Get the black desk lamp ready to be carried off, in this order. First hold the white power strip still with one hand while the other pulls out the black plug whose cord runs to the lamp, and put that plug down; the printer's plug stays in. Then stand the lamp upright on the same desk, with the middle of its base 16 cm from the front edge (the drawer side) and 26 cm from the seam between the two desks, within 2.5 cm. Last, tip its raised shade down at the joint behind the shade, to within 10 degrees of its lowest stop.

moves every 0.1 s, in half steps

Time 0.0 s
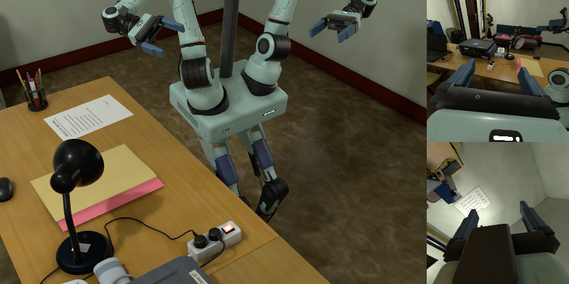C537 R461658590582507443555461574094e459644683 L577670614431512428430512570094e571640711

hold
R501504496498498503500 L494508491
R505510489494494508500 L483522479503500499500
R508520477492488516500 L466544458504500498500
R512530465489482524500 L453562437507498497500
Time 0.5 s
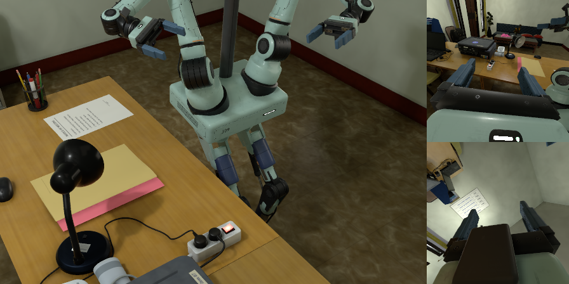C537 R462660588584510446554467578094e457644681 L573674610431514429430512570094e572640709

R515536457485478529500 L442576425508498496500
R515540452484476530500 L438580420511498495500
R515540452483476532500 L438582420511498495500
R515540452483478532500 L438582420511498495500
R514540454483478532500 L438584417508498496500
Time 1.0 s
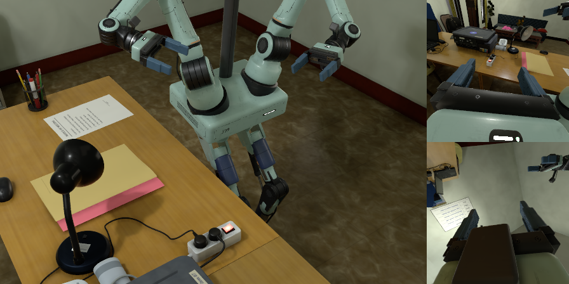C537 R466669577588525460544490589094e449641667 L559692591433521429429509570094e579641696

R514540454483478532500 L438584417508498496500
R512542453483476532500 L436584419508498496500
R512540453483476532500 L438582420511496495500
R512540453483476532500 L438582420511496495500
R512540453483478532500 L438582417509496494497
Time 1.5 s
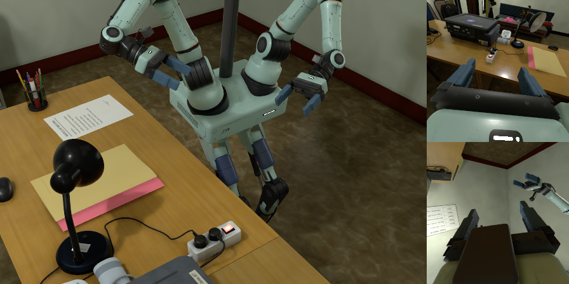C537 R469678567586543472526511596094e446640653 L545711573434528430428506570094e585647675

R512542450483478532500 L438584417508498496500
R512544450483476532500 L438584417508498496500
R512544450483476532500 L439584418508498496500
R511544452483476532496 L438582417508498496495
R509544451483478532500 L438582417508496496500
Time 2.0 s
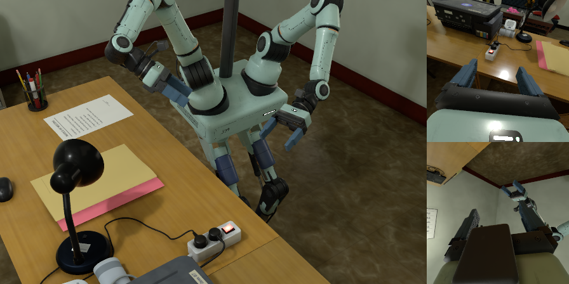C537 R471688556577560480503528596090e448640639 L531730554436535432428504569086e584658651

R509546451483478532500 L438582417509496497500
R509546451483476532500 L438582417509496497500
R509548451483476532495 L439582418508498496497
R509548451483476532500 L439582418508498496500
R508548448483478532497 L436580419508498496500
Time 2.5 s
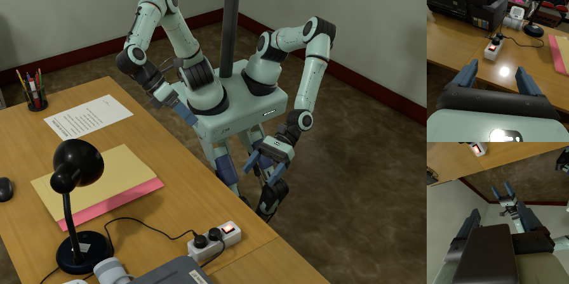C537 R474699545564576485477538590082e451641627 L517749536438542433427501569083e576675631

R508548448483478532500 L435580418508496496500
R507550447483478532496 L435580420508496496500
R508550448483476532500 L441570429505498496500
R508552448483476532495 L453554444504498498500
R508552448483476532500 L470534463
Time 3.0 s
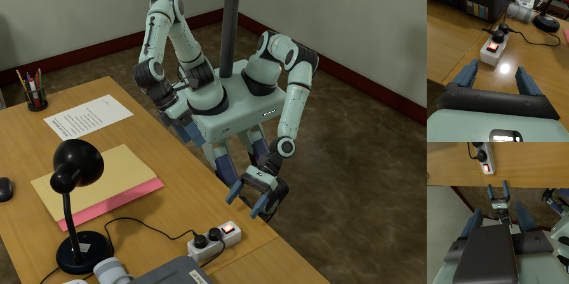C537 R476710533546587484451540578073e456643616 L504764521440547435427500568083e561693618

R507554447483478532495 L486516481501498498500
R507554447480478533500
R507554447480476533494
R508554445483476532500
R508554445483476532495
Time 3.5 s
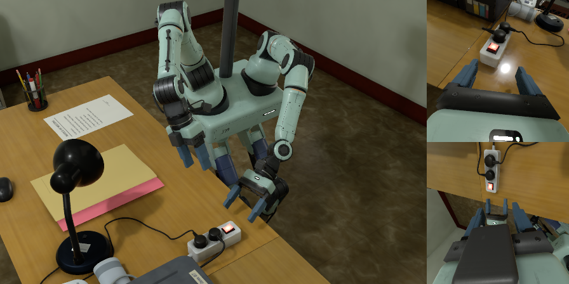C537 R477722520527594478429534561057e462647607 L503765519441547435426500567083e558696617

R508554445483478532500
R508556445483478532496
R505556446483476532500
R504560445482476534500
R500562447482476531500
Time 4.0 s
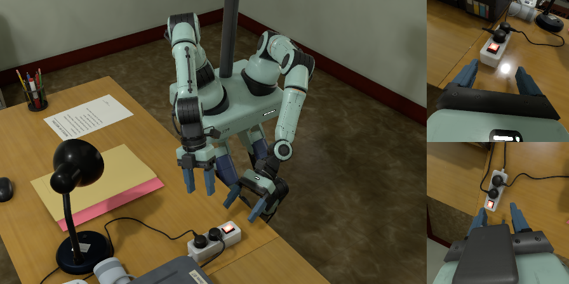C537 R479734509509595470413523545053e469653597 L503765519441547435426500567083e558696617

R500568447482476531497
R494572448483476532500
R493578449483478532500
R490572457485480529500
R491560467487484523500
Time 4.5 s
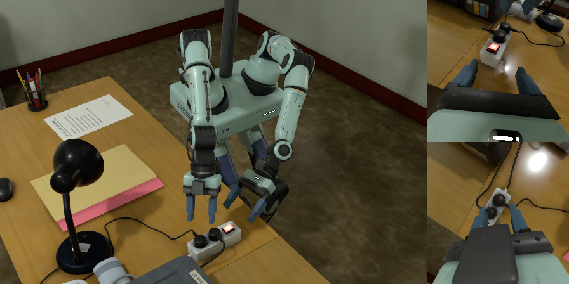C537 R478752497492590457403504525050e477661588 L503765519441547435426500567083e558696617

R493538478491490513500
R497518491496496507500
hold
hold
R499502502500500500500
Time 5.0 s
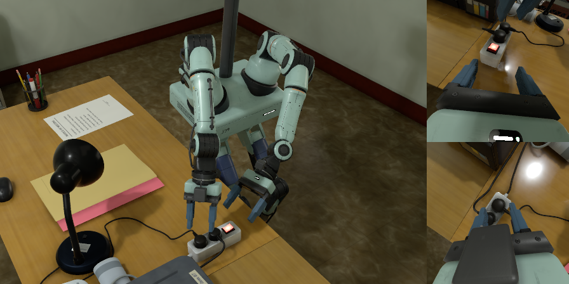C537 R477755495490588454402500522050e480664586 L503765519441547435426500567083e558696617

hold
R498500499
R498506492
R496518478
R496532473
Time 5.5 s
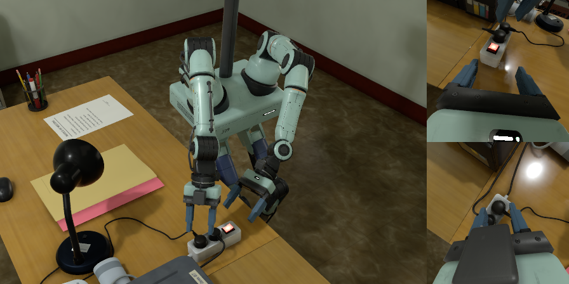C537 R476757493490588454402500522050e480665584 L503765519441547435426500567083e558696617

R497538476
R497538486
R499534494
R499524497
hold
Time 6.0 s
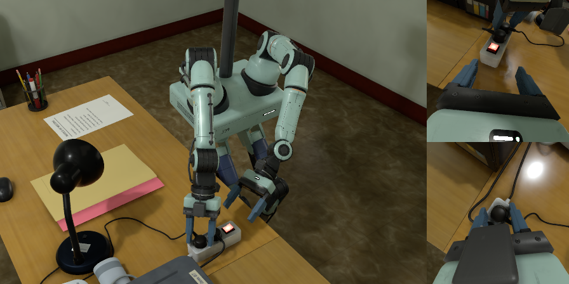C537 R476764490490588454402500522050e481671580 L503765519441547435426500567083e558696617

hold
hold
R500500500500500500460
R500500500500500500460
R500500500500500500465
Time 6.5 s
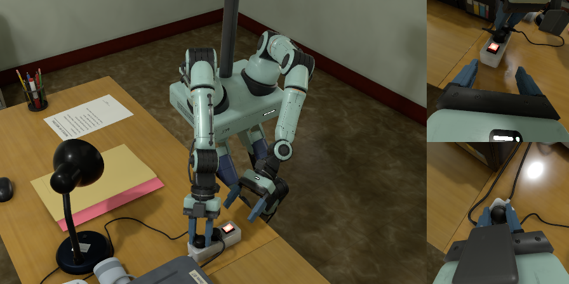C537 R476765490490588454402500521034e481672580 L503765519441547435426500567083e558696617

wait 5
R505500503500494500500
R510500507500486500500
R518500509500476500500
R523500513500468500500
R525500512500470500500
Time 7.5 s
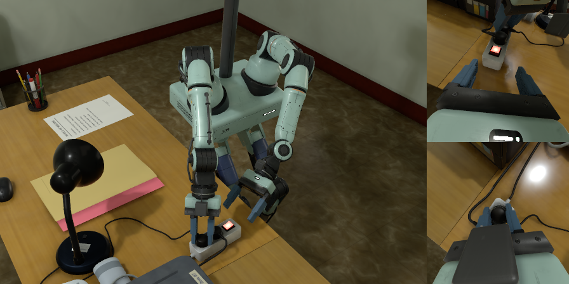C537 R478765491495588453400500510034e478670581 L503765519441547435426500567083e558696617

R519498511501476498500
R514498507501486498500
R509498504501492498500
R508498503
hold
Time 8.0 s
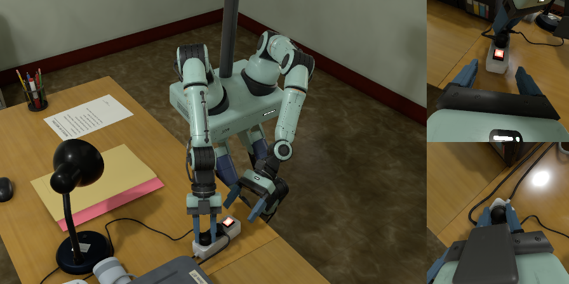C537 R480765492500588452400499499034e475669581 L503765519441547435426500567083e558696617

hold
L492506490500502500500
L481514478500504500500
L468522464
L460524459500504500497
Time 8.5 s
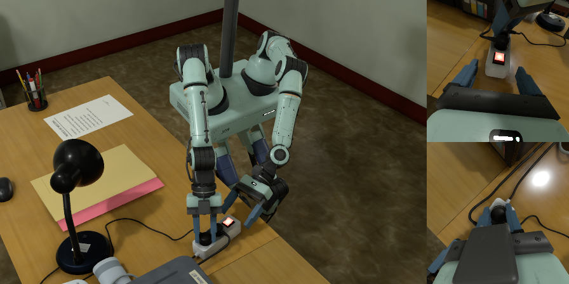C537 R480765493500588452400499499034e475669581 L500768515439547436427500569081e553700615

L459522460
L466518465
L475512473
L480508479
L489504488499500502500
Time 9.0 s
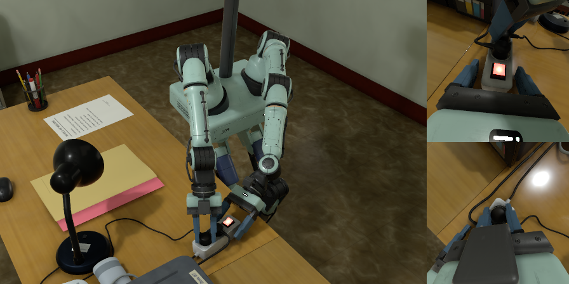C537 R480765493500588452400499499034e475669581 L493772508439547437428500570080e541715614

L493502496
hold
hold
hold
L500500500500500500460
L500500500500500500460
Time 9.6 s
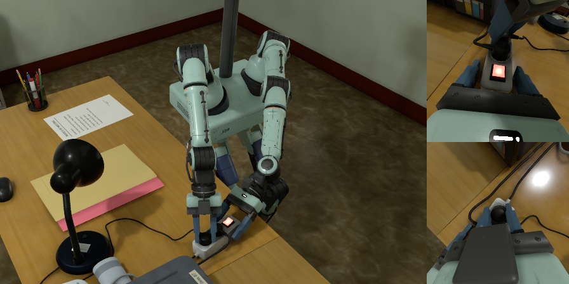C537 R480765493500588452400499499034e475669581 L493772508438547437428500570060e540717614

L500500500500500500460
L500500500500500500490
L500500500500500500490
L500500500500500500490
hold
L502506501
L502510501
L502516501
L502520501
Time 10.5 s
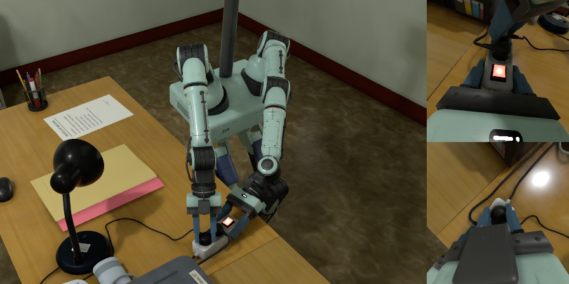C537 R480764493500588452400499499034e475669581 L493772508438547437428500570057e540718614

L502522501
hold
hold
R500500500508500491500
R497498498514500486500
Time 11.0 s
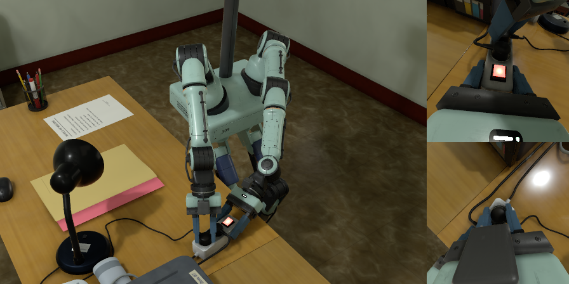C537 R480765492501589454400501499034e474670581 L493772508438547437429500570057e540718614

R493496496519500482500
R496494495516500484500
R499492497501500498500 L502522501
R503492502486500514500
R507490504473500525500
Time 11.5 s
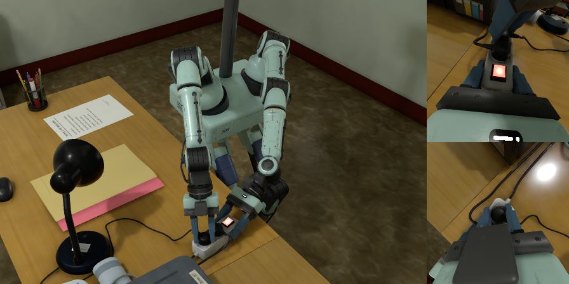C537 R480764492502590456400502499034e471671580 L492772508437546437429500570057e540719614

R506492506472500527500
R502492501490500508500
R498494496511500488500
R493496493525500473500
R493494493526500472500
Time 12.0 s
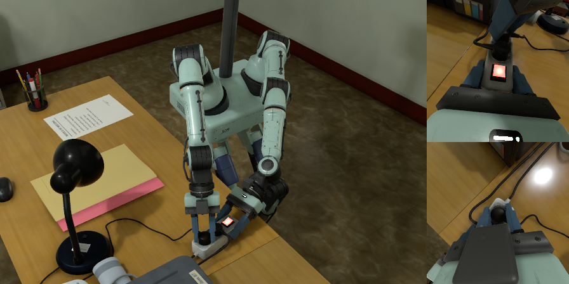C537 R479764492504590457400504499034e472670581 L492772508437546437429500570057e540719614

R499492497509500489500
R503490502488500511500
R508490506473500525500
R507490507473500525500
R502494501492500509500
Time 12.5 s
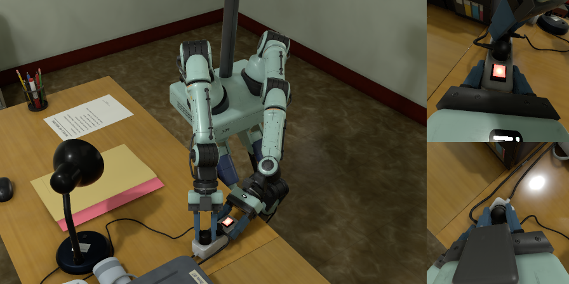C537 R480762493495585448400494499034e477667582 L492772508437545437429500570058e540719614

R498496496512500489500
R493498493525500473500
R493496493526500472500
R498494499509500489500
R505492503488500511500
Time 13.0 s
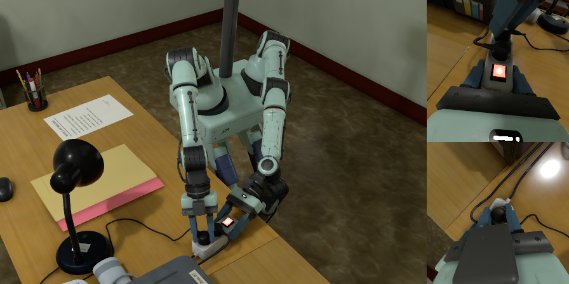C537 R479762492506591459400506499034e468672580 L492772508437546437429500570057e540719614

R508490506473500525500
R507490507472500527500
R503490502488500511500
R498486499506500494500
R496480495513500487500
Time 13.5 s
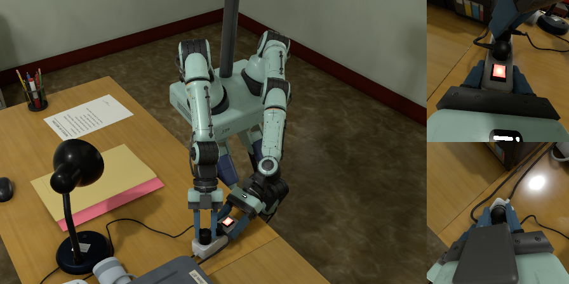C537 R480760493497587450400497499034e476667583 L492772508438546437429500570057e540719614

R497474498509500489500
R500470500
R502462501
R500462500e487486513
R500466500
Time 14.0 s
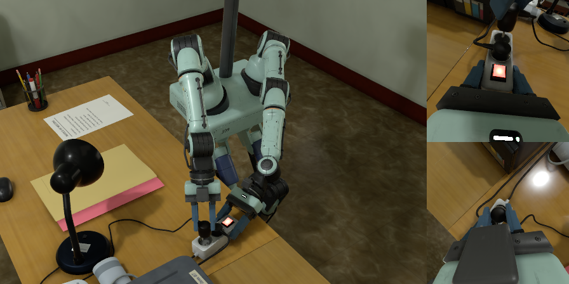C537 R480752493500588453400500499034e471664585 L492772508438547437429500570057e540719614

R500480500
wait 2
R501500498
hold
R498500499
R487500498494504501500 L503516502
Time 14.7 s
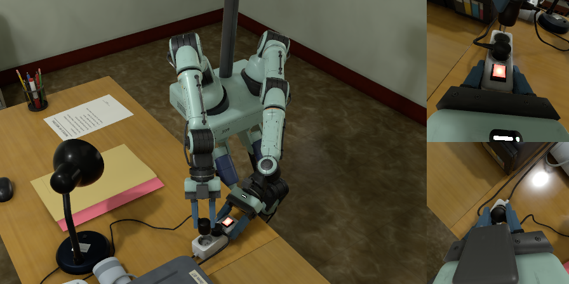C537 R480750493500588453400500499034e470664586 L492772508438547437429500570057e540719614

R471500500489508502500 L503512502
R450500500481516504500 L503506502
R432500500475522505500 L503502502500500500526
R421498503472526505500
R417500502471526507500
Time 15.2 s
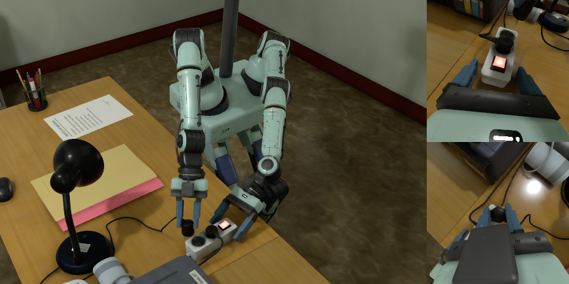C537 R468750492491580441401498512034e473660588 L493772508438547437429500570083e540718614

R418508503469528506500 L500498500
R422518501469528506500 L502498501
R432532500469526506500 L514490512
R442544500471524507500 L531480526
R458550501477518506500 L548468547
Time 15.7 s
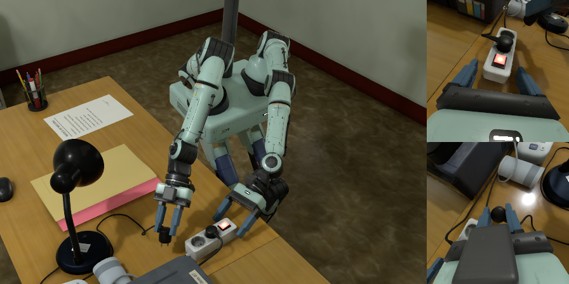C537 R451757493474563427406500533034e492668585 L496770511438547437429500570083e544712614

R473548501484514506500 L559460563e585388516
R484542502 L560450576e589388529
R492532502 L555448576500502500500e580402535
R496518502 L538464554e554436527
R499508502500500500500 L517482528e524470514
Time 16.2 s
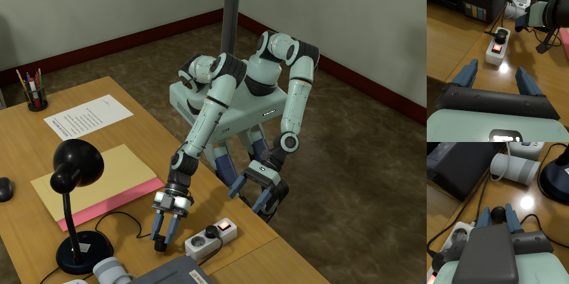C537 R448764493469559425407500538034e501679580 L507760525438546437429500570083e562689620

Le505492503
L500500500501502498500
R500500500
hold
hold
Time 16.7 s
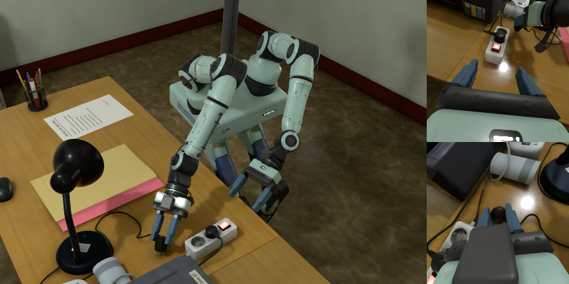C537 R448765493469559425407500538034e501680580 L507760525438547438429500571083e562688620

R500500500500500500522 L517476533499502502503
L532450567499504502505
L547430592500506500500
R502496501 L546426601500508500500
R503480507500502500500 L546428601500510500500
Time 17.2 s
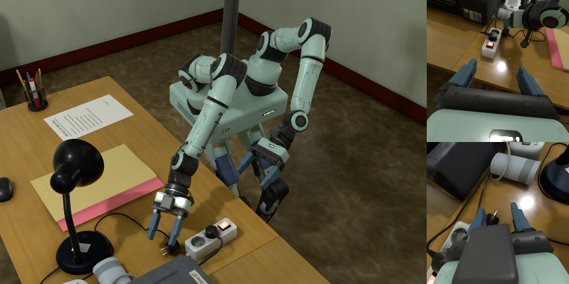C537 R449764493469559425407500538056e501679580 L515748541435547440432500573088e572675629

R502460511500504500500 L543428601502510501504
R493436517500510500500 L543428601502510501500
R481426518501518498503 L542430598500508500500
R452436511501530498500 L536442582501506498500
R430452501501538498504 L528456562501506498500
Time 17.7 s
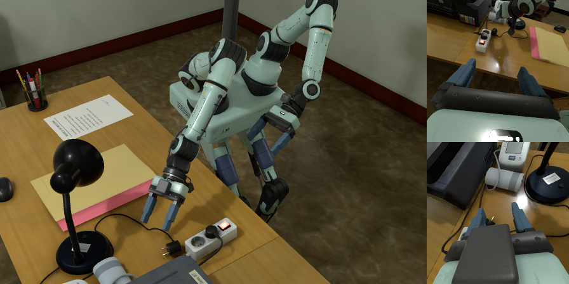C537 R444751496460559430413500550062e501670586 L524733562432547443436501577092e579658648

R413470493501544498500 L515476534
R409478489501544498500 L506490516
R407482488501546498500
R405484487503544499504
R403490483503544499500
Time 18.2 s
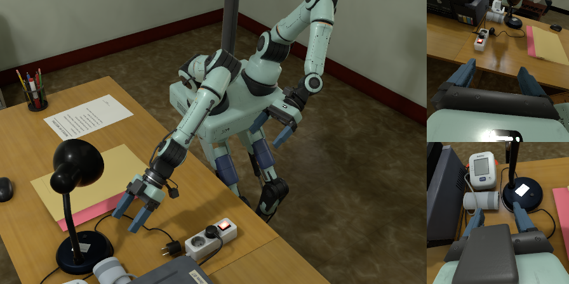C537 R423746493439561449436500577066e497676580 L525731565431547445437500578092e580655653

R402498478501542498500
R413508475501536498500
R432514479500526500500
R461510486500514500500
R483504493
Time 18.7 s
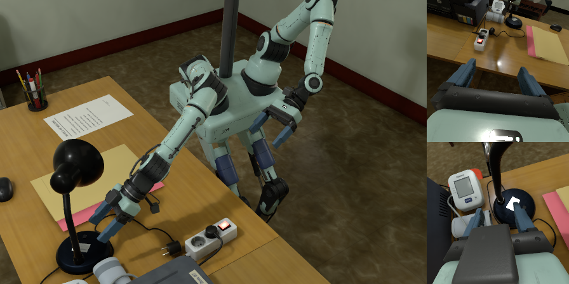C537 R407748488430562464454500589066e486690572 L525731565431547445437500578092e580655653

hold
hold
hold
R486506496
R471512490
R449522483500502500500
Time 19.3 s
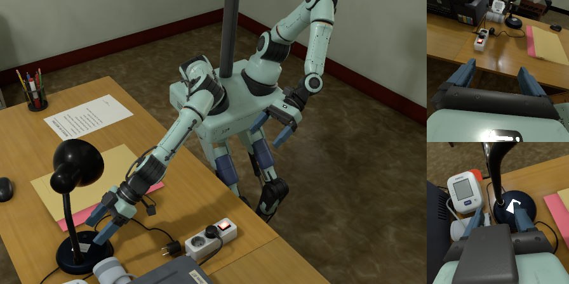C537 R404749487430561464454500589066e483691571 L525731565431547445437500578092e580655653

R434526477500502500495
R430526475
R433518474500500500495
R448510477
R459504482
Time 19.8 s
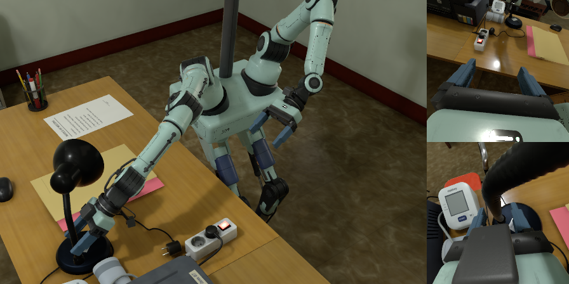C537 R391753482430562465455500589056e467703568 L525731565431547445437500578092e580655653

R476502489
hold
hold
hold
R500500500500500500460
R500500500500500500460
